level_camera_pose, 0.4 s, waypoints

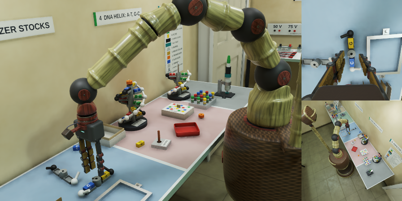R -220 531 784, 0 100 0, 80 0 -60, 43. Base. Camera 603, -2 35 94, 100 5 0
R445633446500600500580500440043 B500500500

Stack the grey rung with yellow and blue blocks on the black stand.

R445643446500600500581500441043
